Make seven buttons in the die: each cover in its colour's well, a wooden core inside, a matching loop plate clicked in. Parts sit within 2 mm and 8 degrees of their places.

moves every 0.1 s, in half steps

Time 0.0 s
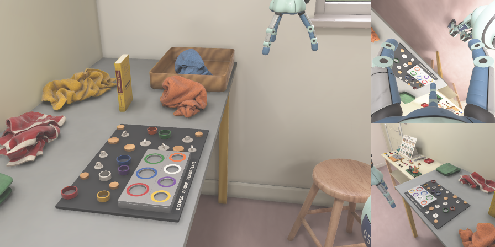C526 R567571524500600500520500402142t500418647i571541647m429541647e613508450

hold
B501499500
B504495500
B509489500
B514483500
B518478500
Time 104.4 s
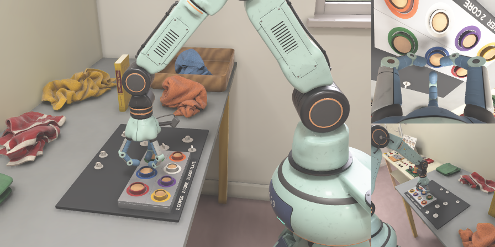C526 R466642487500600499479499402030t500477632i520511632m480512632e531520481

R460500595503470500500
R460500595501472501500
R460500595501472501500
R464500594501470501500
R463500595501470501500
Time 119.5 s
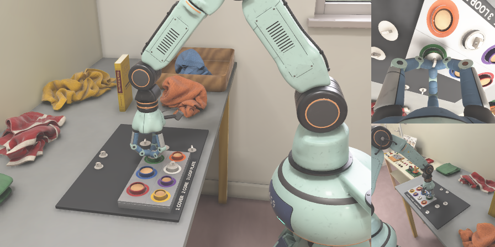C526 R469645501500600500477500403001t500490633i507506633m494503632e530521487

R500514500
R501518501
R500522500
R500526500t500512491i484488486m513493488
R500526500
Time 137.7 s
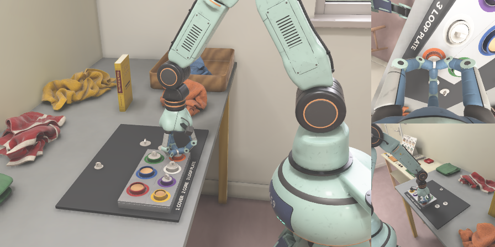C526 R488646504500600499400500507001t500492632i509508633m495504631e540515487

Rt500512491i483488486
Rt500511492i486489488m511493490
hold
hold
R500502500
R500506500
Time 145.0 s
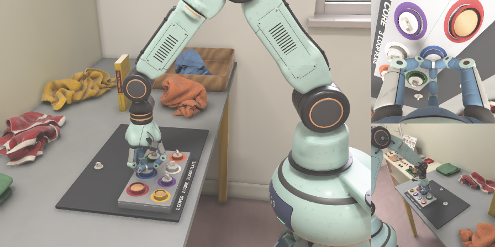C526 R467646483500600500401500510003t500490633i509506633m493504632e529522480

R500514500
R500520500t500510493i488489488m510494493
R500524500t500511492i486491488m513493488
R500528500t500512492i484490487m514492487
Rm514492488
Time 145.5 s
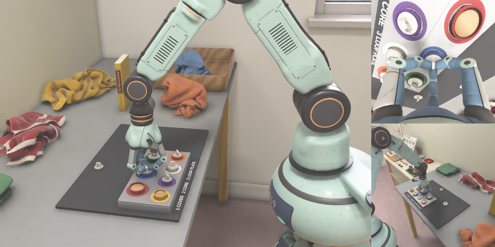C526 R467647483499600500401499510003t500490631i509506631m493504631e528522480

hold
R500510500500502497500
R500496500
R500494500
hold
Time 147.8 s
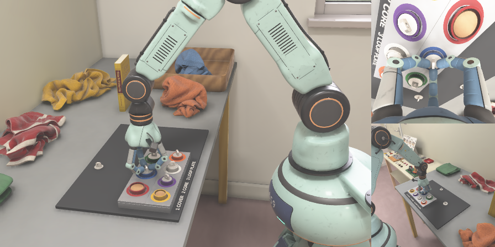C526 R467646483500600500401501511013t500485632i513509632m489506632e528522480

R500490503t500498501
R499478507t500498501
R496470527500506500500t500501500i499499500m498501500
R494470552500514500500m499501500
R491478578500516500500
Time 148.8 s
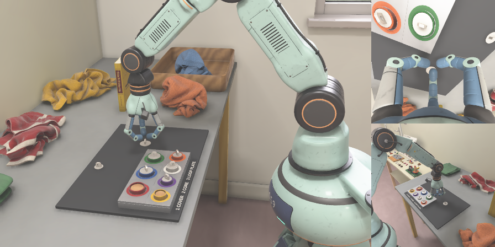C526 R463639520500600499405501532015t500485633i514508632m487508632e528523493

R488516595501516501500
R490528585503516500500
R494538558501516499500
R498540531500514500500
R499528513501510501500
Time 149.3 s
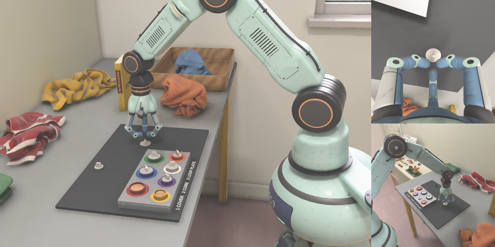C526 R461648536501600499411501545015t500485633i514508632m487508632e522531503

hold
hold
hold
R501514499
R501528499
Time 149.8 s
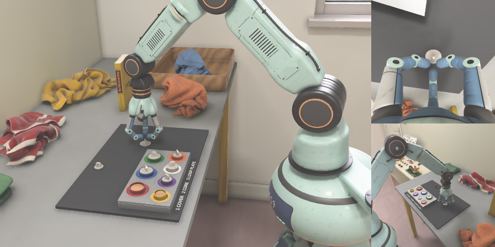C526 R462650536500600500411500546015t500485633i514508632m487508632e521531504

R500526500
R500518500
hold
hold
hold
Rt500505500i496498500m504498500
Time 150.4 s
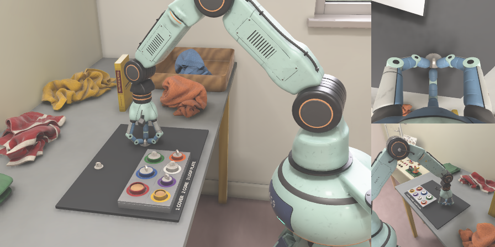C526 R462653536500600500411500546015t500485633i514508632m487508632e519533505

hold
Rt500505500i496498500m504498500
Rt500505500i496498500m504497500
Rt500505500i496497500m504497500
Rt500499500i500499500m504497500
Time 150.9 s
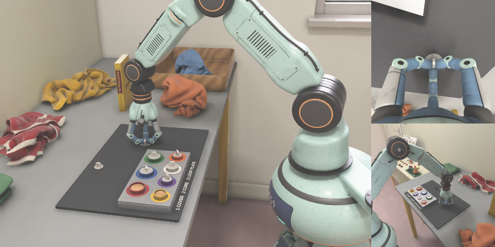C526 R462653536500600500411500546003t500491634i509507634m492504633e519533505

R500502500t500502498i497497497m502499498
Rt500507495i492494493m506497494
Rt500509494i489494492m508496493
hold
R500496500i489492491
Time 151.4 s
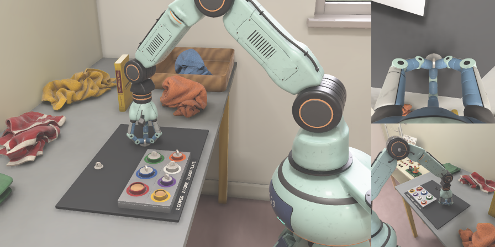C526 R462653536500600500411500546002t500491633i509507633m494504631e519533505

R500488500m507496495
R499472496500492500500
R498456490500480500500m506496495
R500448472500474500500
R501448445500472500500
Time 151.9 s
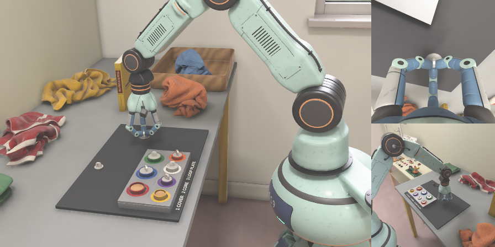C526 R461644533500600500406500535002t500491633i509507633m494504631e523529501

R502460424500472500500
R502478412500472500500
R502492407499470499500
R500496405499470499500
R500500408500472500500i489491490m507496495
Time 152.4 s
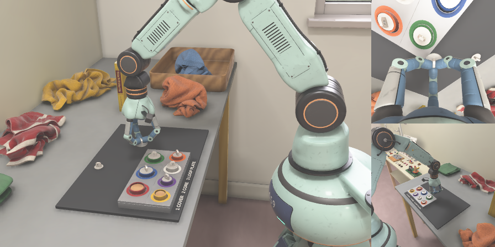C526 R462638507500600500400500505002t500491633i509507633m494504631e528523490

R502500407500472500500i490491491m506496496
R502500407499472499500
R500500408499472499500
R500500405499470501500
R502502407499470501500i489491490m506496495
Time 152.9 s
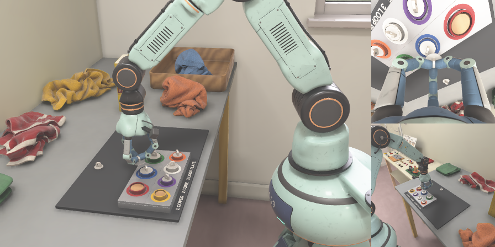C526 R462639481500600501403500477002t500491633i509507633m494503632e530521480

R502506409499472499500i490491491m506497496
R500512417499472499500
R501520436497472500500
R501526459499470501500
R501522479500478500500i490490490
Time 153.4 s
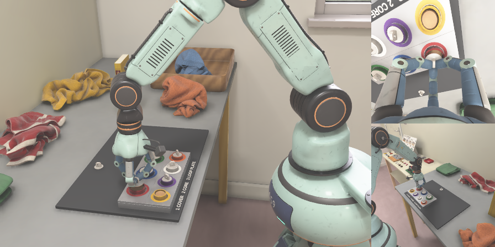C526 R462643463500600500412500452002t500491633i509507633m494504632e527523473

R500510494500490500500
R500502500m505497496
hold
hold
R500504500t500509493i489489489m507496495
R501508501
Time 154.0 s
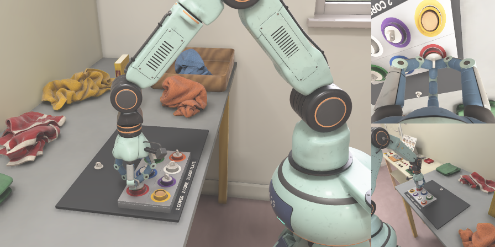C526 R462644463500600500413500450002t500491633i509507633m494504632e526524472

R501510501i488489488
R499512501t500510493
R500514500
R500520500t501511492i487488487m508495494
R500526500i486487486m510494492
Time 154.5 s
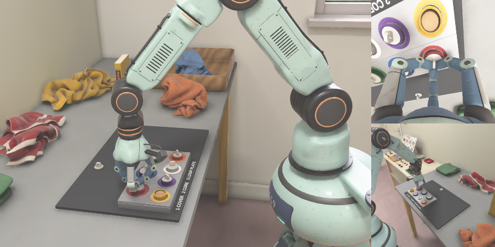C526 R462646463500600500413500450002t500491632i510507632m494504631e525524472

R500528500t500512492i484489487m513492488
R500526500
R500524500
R501510501
R503498500
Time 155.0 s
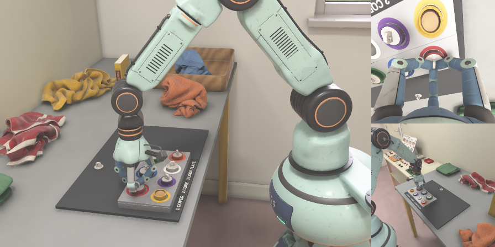C526 R462646463500600500413500450002t500492632i510507632m494504631e525524472

R503496500
hold
Rt500509493i487491490m509494492
Ri488491490
hold
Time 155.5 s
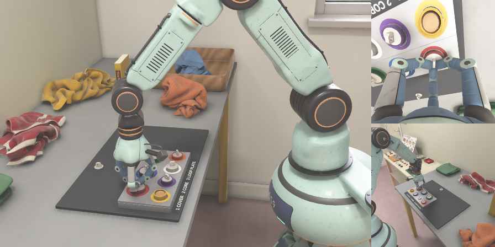C526 R462646463500600500413500450002t500491633i509507633m494504631e526524472

R500502500
R500504500
R500504500
Rt500510493i486490489m510494492
Rt500512491i485490487m512493490
Ri484489485m513492488
Rt500510493i487491490m510494492
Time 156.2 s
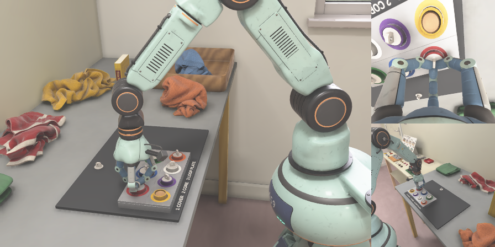C526 R462646463500600500413500450002t500492633i509507633m494504631e526524472

Rt500503498i495497497m504498498
Rt500499500i501500500m499500500
Rt500496500i503502500m497502500
Rt500494500i505503500m495503500
Rt500493500i506503500m493504500
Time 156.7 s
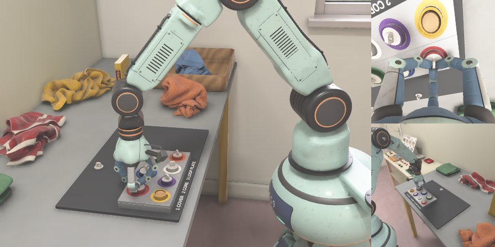C526 R462646463500600500413500450007t500488632i511508632m492505631e526524472

Rt500494501i506502501m495503501
Rt500496501m497501501
R500500500t500497501i503500501
R500490500t500499501i500499501
R497480503500498500500t500503499i498498499m502499499
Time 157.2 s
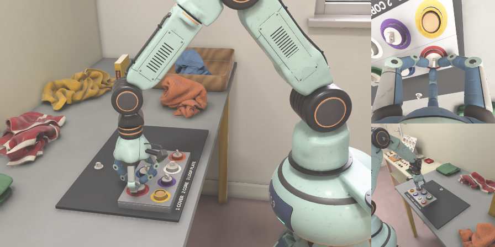C526 R462645463500600500413500450018t500483633i516509633m487507632e526524472

R482476519499490501500t500506497i494497496m505497497
R465478536500482500500t500506497i493496496m506497496
R448488553500478500500t500499501i499500501m498501501
R437496564500476500500i502501503
R434500570500476500500
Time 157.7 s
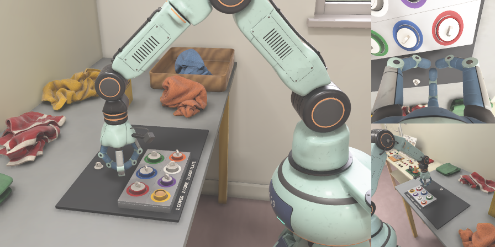C526 R450641476500600500424500435012t500485632i513507632m488507632e522526477

R433500572500476500500
R433500569501478501500m499501501
R434504567501478501500
R436512566501476501500
R441520560500476500500
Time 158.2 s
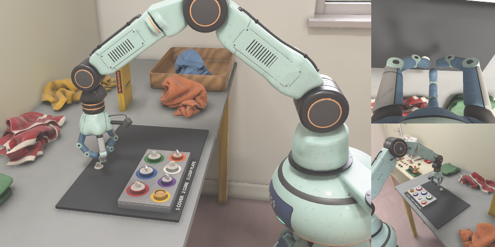C526 R434642493501600500438500421014t500485632i513507633m487508633e510538485

R459528542500478500500
R478534523501480501500
R490524510501486501500
hold
hold
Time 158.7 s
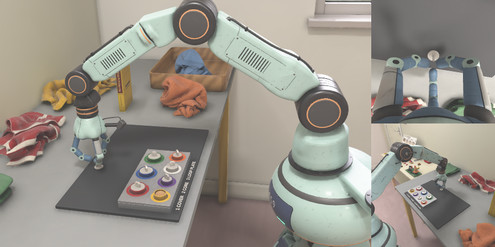C526 R428648500501600500451500413014t500485632i513507633m487508633e505546489

hold
R500514500
R500528500
R503526500
R501518499
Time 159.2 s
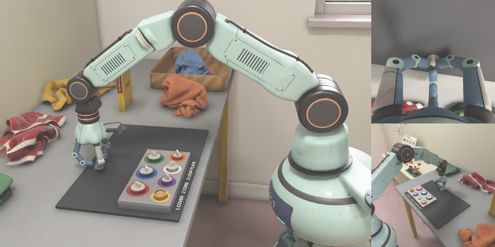C526 R429653500501600500451500413014t500485632i513507633m487508633e504547489

hold
hold
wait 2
Rt500505500i495498500m504497500
hold
Rt500505500i495497500m504497500
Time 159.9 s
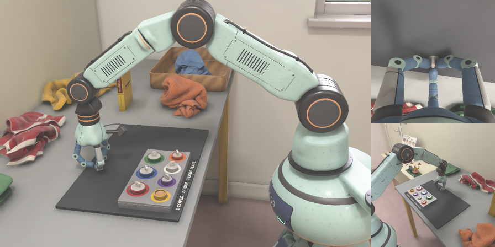C526 R428653500501600500451500413010t500487633i511507633m488507633e503548489

Rt500504500i495497500m505498500
Rt500499500i500499500m505498500
Rm505498500
Rt500503498i496497497m502499498
Rt500508496i490495493m505497494
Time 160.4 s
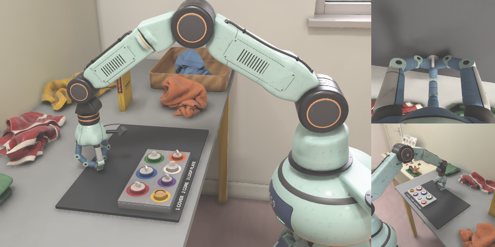C526 R428653500501600500451500413003t500489633i509505633m494503633e503548489

Rt500509495i488494492m507496493
hold
R500496500i488491491
R500488500i489492491
R503472497
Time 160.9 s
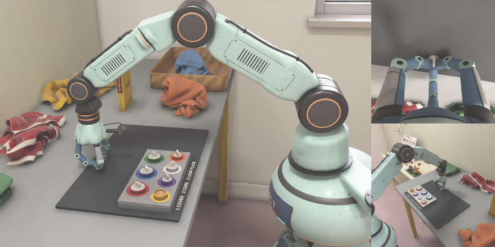C526 R429652500501600500451500413002t500490633i508506634m494503632e504547489

R507452493i490491491
R522444480
R545446460
R563460444
R570480437t500508494i489490490
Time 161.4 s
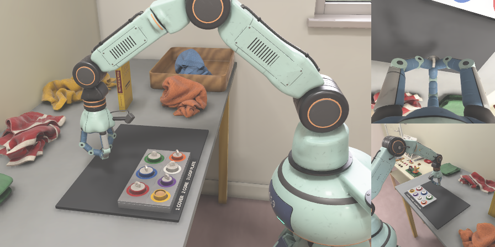C526 R438639491500600500451500413002t500490633i508506634m494503632e514535484

R571494435t500509494i488490489m508495494
R573498434t500508494i489490490m507496495
R574500433
R573500434t500509493i488489488m508496493
R573500434t500510492i487488487m509495492
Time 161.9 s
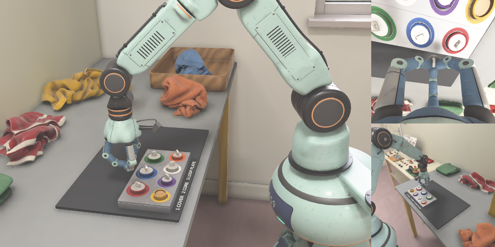C526 R457639473500600500451500413001t500490633i508506634m495503632e527523476

R574502433t500509493i488489488m508496493
R570506437t500508494i489489490m507497495
R564510443i490490490m506497495
R552518453
R531526471i490489489
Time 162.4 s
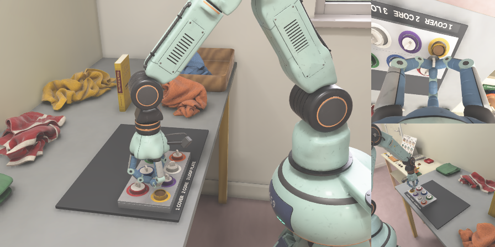C526 R475641457500600500451500413001t500490633i508506634m495503632e536518471

R517524486i490489490m506497496
hold
R500502500
hold
hold
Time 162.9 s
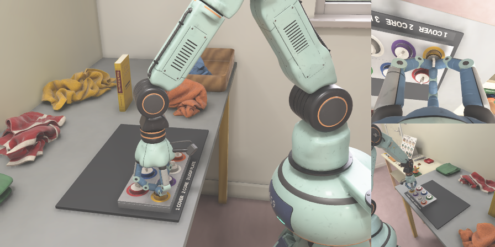C526 R477644455501600500451500413001t500490633i508506634m495503632e535518470

R499504499t500509493i489488488m507497495
R499508499
R499510499t500510493
R500512500
R500514500
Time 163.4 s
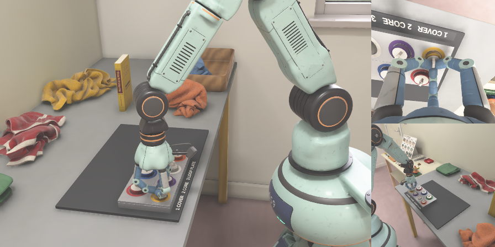C526 R477646455500600500451500413002t500490632i508506633m495503632e534519469

R501522501t500511492i487486486m509496493
R501526501i486486486m510495492
R500526500t500512492i483488487m513492488
R500526500
R500524500
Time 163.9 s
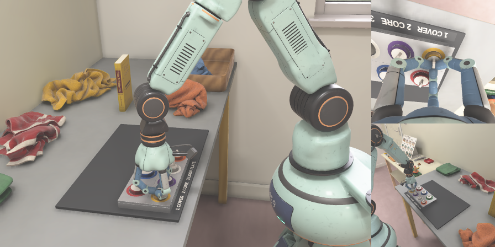C526 R477647455500600499451500413002t500490631i508507632m495503631e533520469

R501512499
R501498499
R503496500
R503498500501500501500
Rt500510494i488491490m510495492
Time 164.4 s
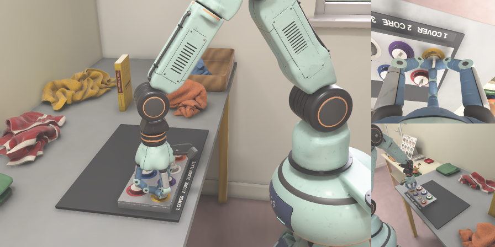C526 R477646454500600500451500413001t500490633i507507633m494503632e534519469

Ri489491490
hold
R497502500t500509493
R497504500
R500504500
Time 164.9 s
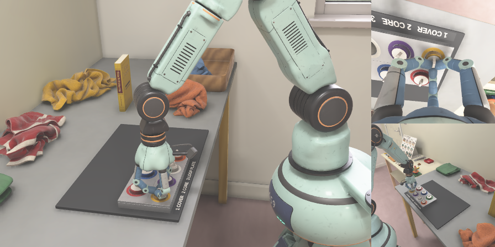C526 R477646454500600500451500413001t500490633i507507633m494503632e534519469

R500504500t500510492i488489488m511495490
Rt500512491i486488487m513494489
Rt500513490i485488485m514493487
Rt500510493i488490489m511495491
Rt500503498i496496497m504498497
Rt500499500i501500500m499500500
Rt500496500i503502500m497502500
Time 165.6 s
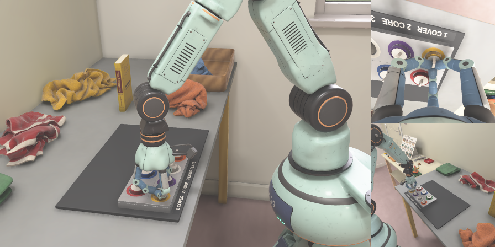C526 R477646454500600500451500413002t500490633i507507633m494503632e534519469

Rt500494500i505503500m496503500
Rt500493500i507503500m493505500
Ri507501501
Rt500496501m497502501
R500500500t500497501i504500501
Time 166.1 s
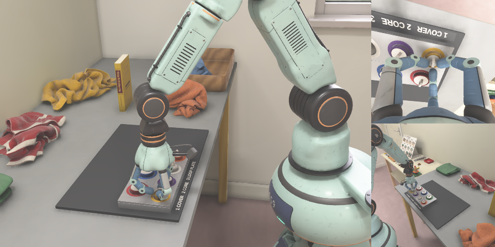C526 R477646454500600500451500413016t500483632i514508632m487508632e534519469

R500494500t500499501
R500484500t500503499i497498498m503499498
R500468500t500506497i493496496m505497496
R500456500t500506497i492496496m506496496
R500446500t500499501i501501502m498501502
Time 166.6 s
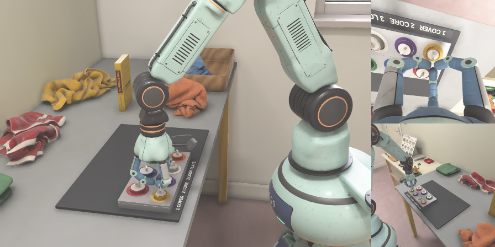C526 R477640454500600500451500413007t500487630i510505629m491505629e538517470

R500442500
R500450500
R499462499t500499501
R497478500
hold
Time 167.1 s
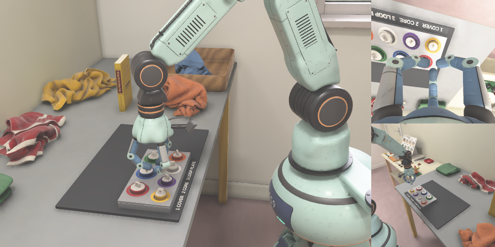C526 R477628454500600500451500413014t500484632i513507632m487507632e545513472

R500500500
hold
hold
hold
hold
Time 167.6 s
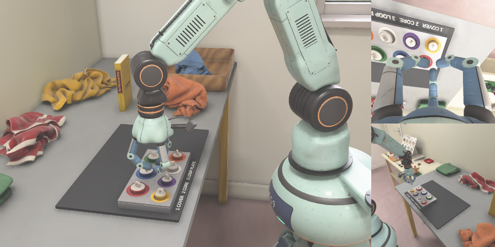C526 R477628454500600500451500413014t500484632i513507632m487507632e545513472

hold
hold
hold
hold
hold
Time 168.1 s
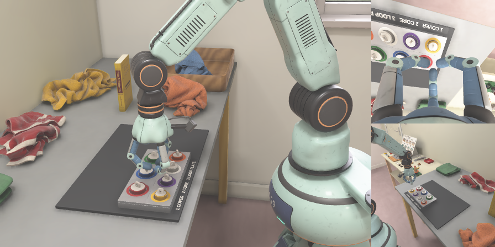C526 R477628454500600500451500413014t500484632i513507632m487507632e545513472

done
